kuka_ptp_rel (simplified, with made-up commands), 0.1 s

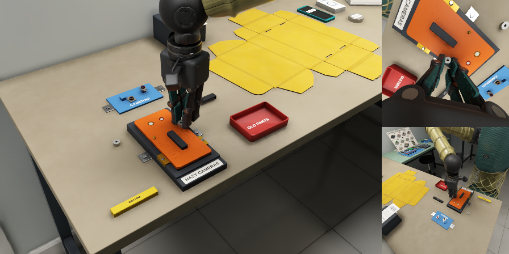R joints 117 19 61 94 -65 -71 -53, 755 34 50, 0 -1 -100, 89 46 -1, 13. Torso joints 471. Base. Camera 205 328 536, 67 -37 -64, -48 -88 1

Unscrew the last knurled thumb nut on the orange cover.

PTP_REL {A1 -1.18, A2 0.10, A3 1.52, A4 -0.59, A5 -1.01, A6 -1.20, A7 -11.11}
GRIP(9.0)
